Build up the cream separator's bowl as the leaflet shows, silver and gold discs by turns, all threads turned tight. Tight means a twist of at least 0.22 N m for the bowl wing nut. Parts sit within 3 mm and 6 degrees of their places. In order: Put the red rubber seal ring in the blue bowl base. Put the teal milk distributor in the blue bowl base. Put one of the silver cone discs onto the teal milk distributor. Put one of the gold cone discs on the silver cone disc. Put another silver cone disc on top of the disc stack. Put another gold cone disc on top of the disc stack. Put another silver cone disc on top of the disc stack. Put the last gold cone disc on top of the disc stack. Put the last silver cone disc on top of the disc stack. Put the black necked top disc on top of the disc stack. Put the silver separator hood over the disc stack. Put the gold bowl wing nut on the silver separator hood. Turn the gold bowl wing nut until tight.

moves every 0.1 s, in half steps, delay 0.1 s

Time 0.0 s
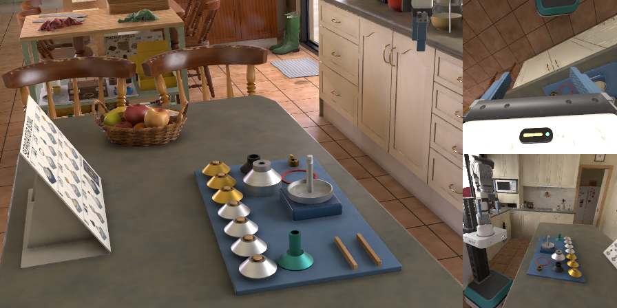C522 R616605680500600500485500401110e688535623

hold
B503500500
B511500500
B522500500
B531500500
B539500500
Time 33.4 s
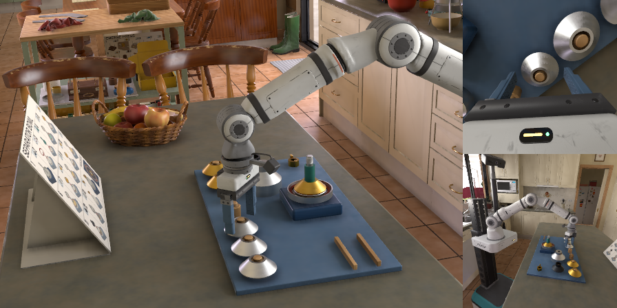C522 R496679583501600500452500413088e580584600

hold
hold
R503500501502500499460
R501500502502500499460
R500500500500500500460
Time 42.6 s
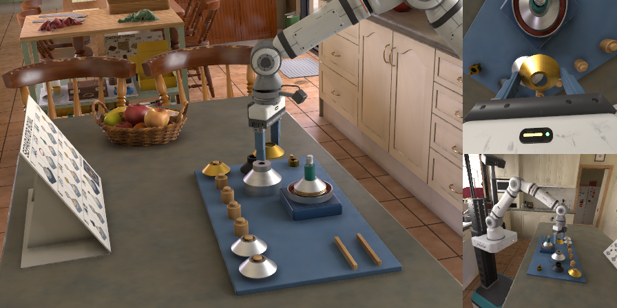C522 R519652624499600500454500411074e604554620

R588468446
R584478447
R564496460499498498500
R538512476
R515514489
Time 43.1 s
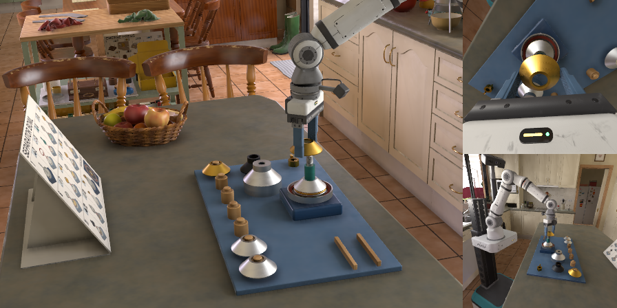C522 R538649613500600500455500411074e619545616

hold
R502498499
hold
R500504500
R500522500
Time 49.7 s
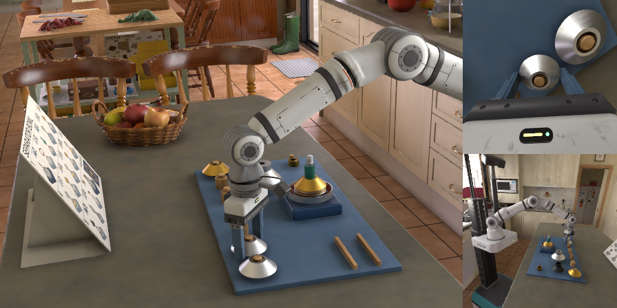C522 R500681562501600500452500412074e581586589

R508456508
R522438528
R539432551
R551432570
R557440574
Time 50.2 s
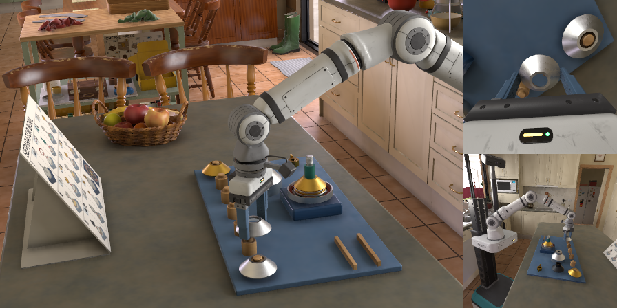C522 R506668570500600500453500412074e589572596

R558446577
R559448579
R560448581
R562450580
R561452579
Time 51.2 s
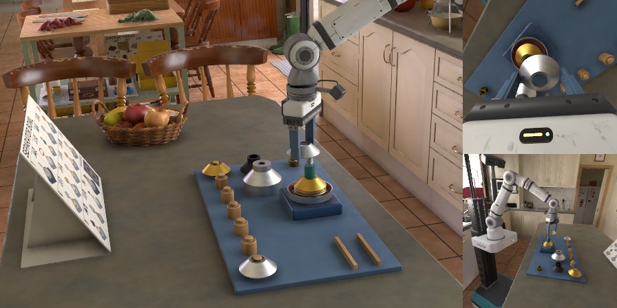C522 R537646610500600499452499412074e619545616

R506524510
hold
hold
hold
R500522500
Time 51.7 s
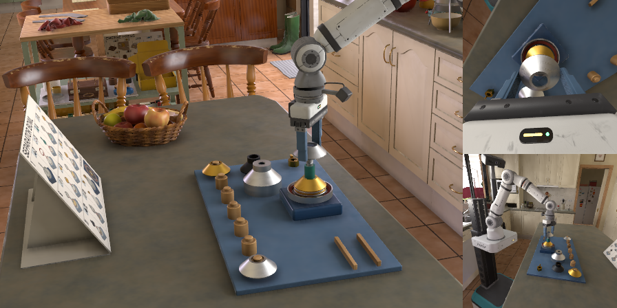C522 R538649612501600500452500412074e619545616

R500544500
R498554501
R498550501
R501538502
R501524502
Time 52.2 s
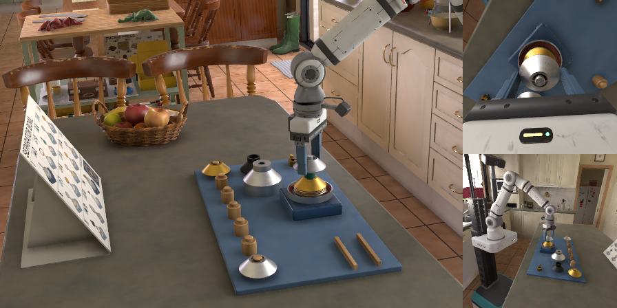C522 R538660613501600500452500412074e613548616

R500510500
hold
hold
hold
R500514500
R500528500
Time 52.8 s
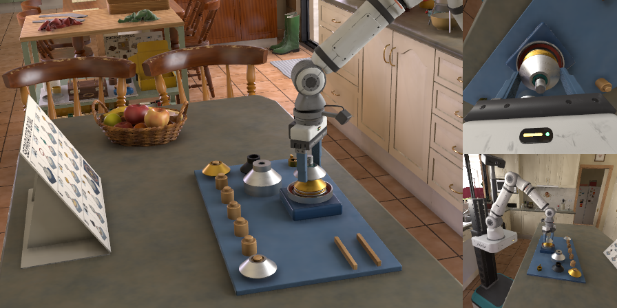C522 R538663613500600500452500412074e612549616

R499532498
R499524498500500500514
R502512499
hold
hold
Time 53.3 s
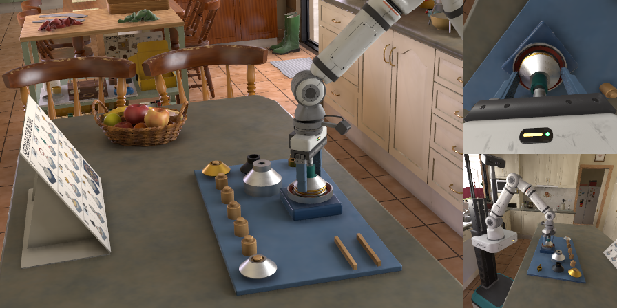C522 R538669612501600500452500412087e609551615

hold
hold
R490482508
R477468523501500502500
R452470546
R432484565501498502500
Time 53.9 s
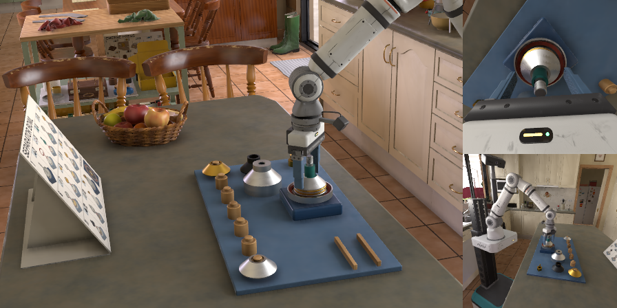C522 R535664616500600500453500412088e609551617

R418498578
R414506579
R416510579
R416512579501500502500
R416512579502500504500
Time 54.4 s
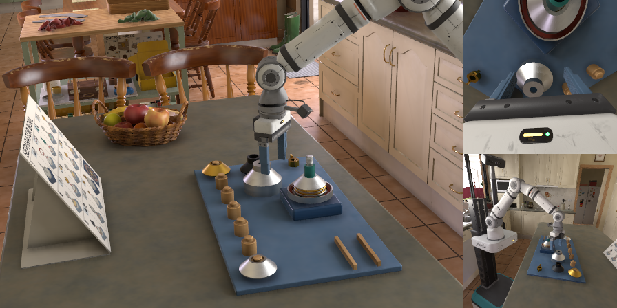C522 R514665635500600500453500412088e594564627

R417510580
R418510580503498503500
R416512579
R417514576
R421516574
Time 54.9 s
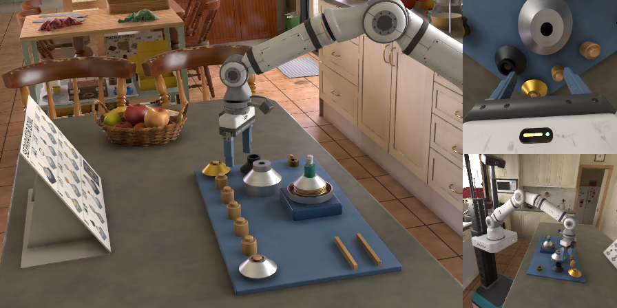C522 R492668656498600501454500411088e578586637

R441518557
R463520535
R482510514
R493504505
hold
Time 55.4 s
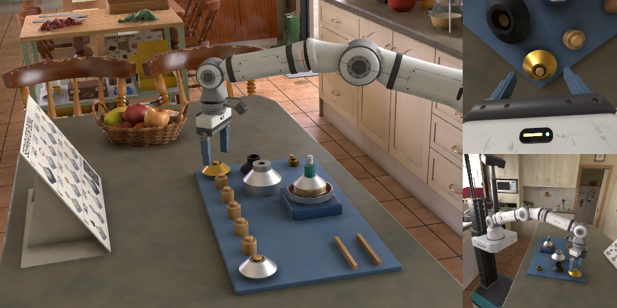C522 R481672667498600501454500411088e571605642

R500500500501500502500
hold
hold
R502520499
R500540500
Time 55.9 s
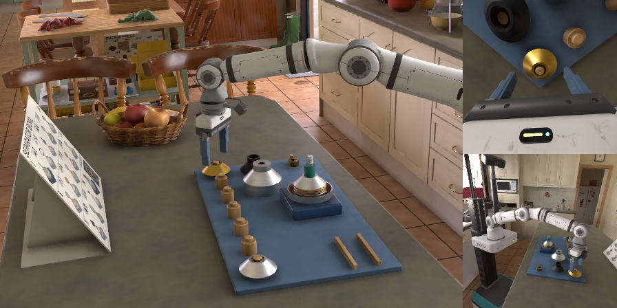C522 R481672667497600502454500411088e572604642

R500548500
R500540500
R502522499
hold
hold
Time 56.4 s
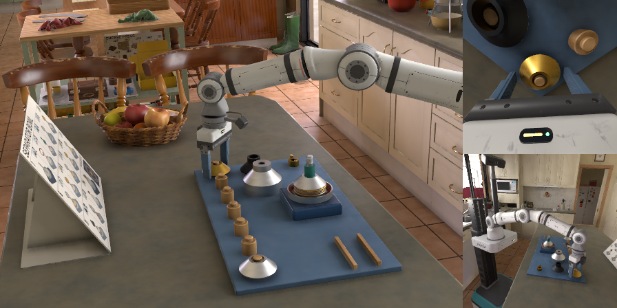C522 R481681667498600502454500411088e571606642

R500498500500500500460
R500498500500500500460
R500500500500500500460
R500500500500500500460
R500496500500500500490
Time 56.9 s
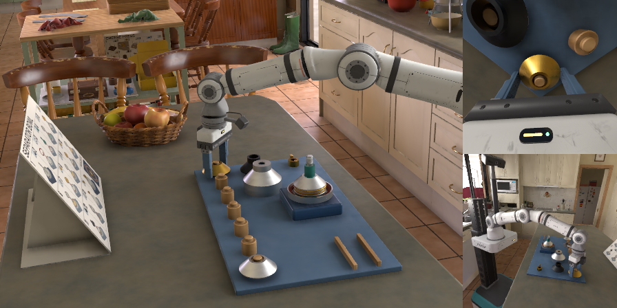C522 R481681667497600502454500411074e571607642

R502478499500500500490
R508456492500500500490
R530440472
R553438450
R569442437
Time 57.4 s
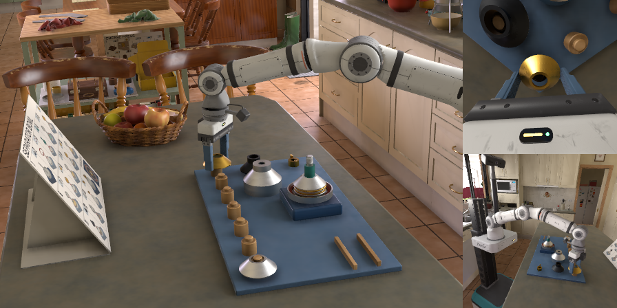C522 R484672663497600502454500411074e576591639

R575450432
R577458429
R577460429
R578462428
R577462429
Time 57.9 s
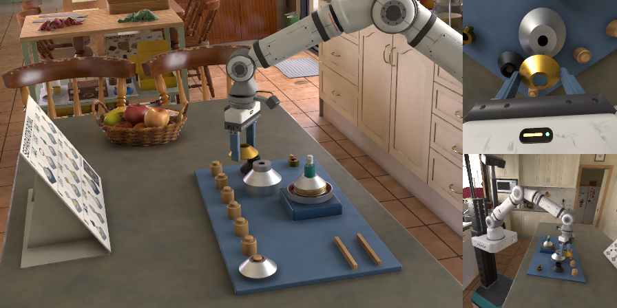C522 R504661645497600502454500411074e592565629

R576462427
R576462427
R578464428
R578466426
R576470427
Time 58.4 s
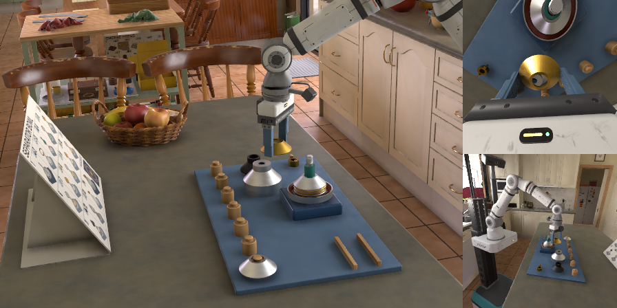C522 R524651626497600502454501411074e611550620

R573478431
R556494448
R534510466
R514514486
hold
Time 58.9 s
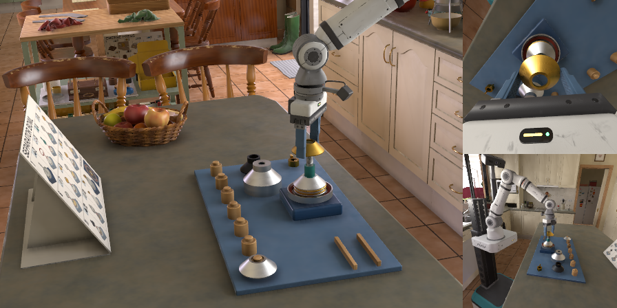C522 R538649613497600502454501411074e620544616

hold
hold
R498522501
R500544500
R500554500
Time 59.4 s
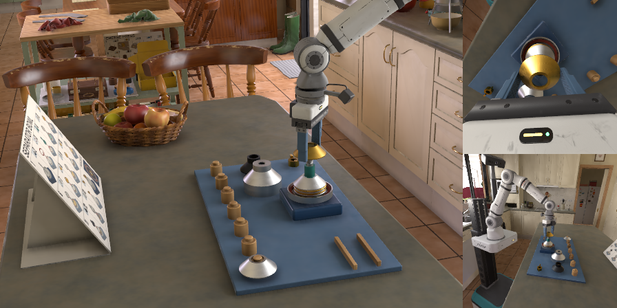C522 R538652613498600502454501411074e618545615

R500548500
R500538500
R500524500
R500510500
hold
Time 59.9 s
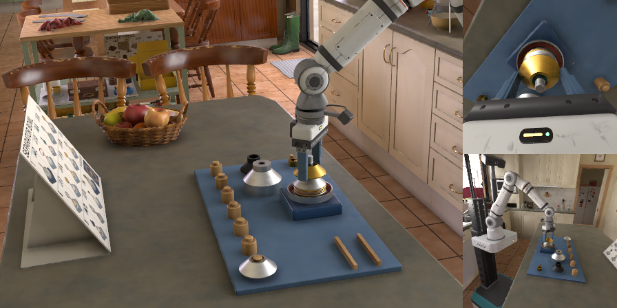C522 R538662613498600502454501411074e614548615

hold
R500500500
R500502500
R500512500
R500520500
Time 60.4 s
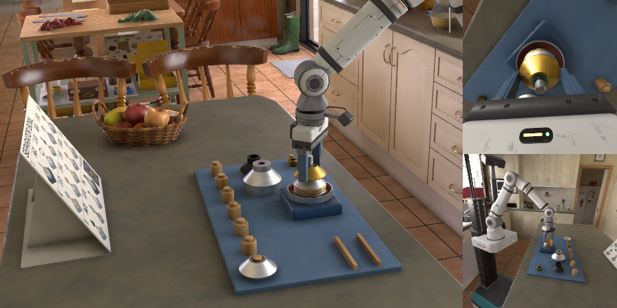C522 R538663613498600502454500411074e613548615

R499524498
R500520500500498500514
R502512499
hold
hold
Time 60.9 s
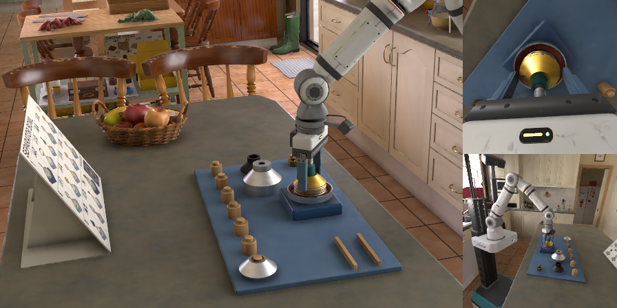C522 R538668612498600502455500411088e611549615

hold
hold
R500478500
R498454496
R495426487
R489412474
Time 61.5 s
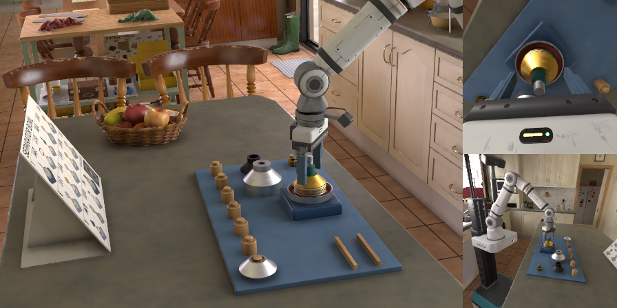C522 R538659611497600502455500411088e615547615

R477420451
R466442430499498498500
R457478412
R454504405
R455524404497498499500
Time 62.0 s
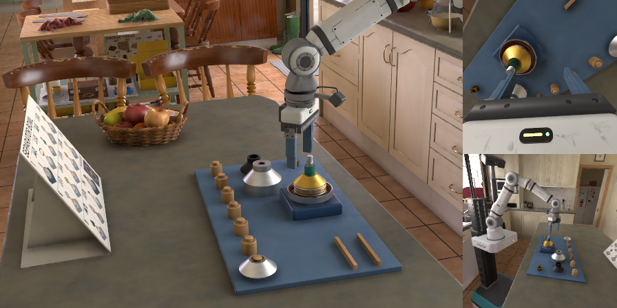C522 R529648593498600502456501410088e612549608

R456530406497498499500
R457534407
R456534406
R456534406
R456534406497498499500
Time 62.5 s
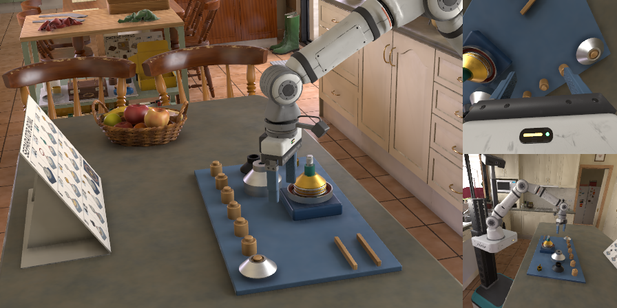C522 R517656569499600501456501410088e599562595

R457536407
R457538407
R458542411500498500500
R462546419
R472546444
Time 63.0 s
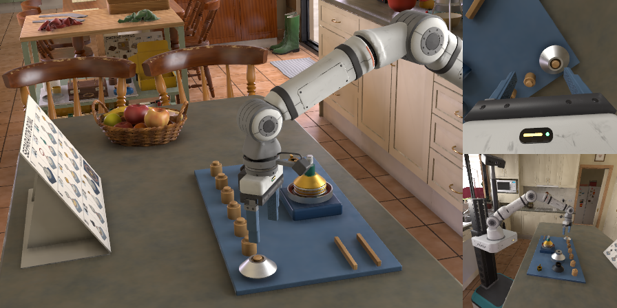C522 R506666545501600501458501409088e587582582

R486538471498500501500
R496520491
hold
hold
R500500500
R500504500
